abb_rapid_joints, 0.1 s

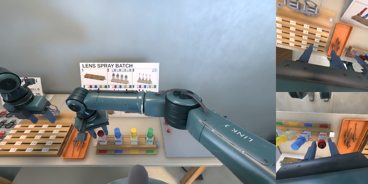R joints 75 -18 -93 63 74 -91 -114, 398 160 892, 4 -10 -99, -27 96 -11, 38. L joints 32 67 -26 112 71 -100 -149, 415 378 963, 10 1 -99, 2 -100 -1, 60. Torso joints 425. Base. Head 0 40. Camera 114 0 1363, 76 0 -64, 0 -100 0
T_ROB_R: MoveAbsJ [75.4,-18.5,-92.6,62.6,73.6,-90.9,-113.6], vmax, fine, tool0;
T_ROB_R: g_MoveTo 38.3;
T_ROB_L: MoveAbsJ [31.9,66.8,-25.7,111.9,70.9,-99.7,-148.5], vmax, fine, tool0;
T_ROB_L: g_MoveTo 60.3;
Set_torso [425.2];
Set_base [0.0,0.0,0.0];
Set_head [0.1,40.1];

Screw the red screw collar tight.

T_ROB_R: MoveAbsJ [76.4,-22.0,-94.5,59.2,72.7,-93.7,-113.2], vmax, fine, tool0;
Set_base [-0.2,-0.2,0.0];
Set_head [0.0,40.1];
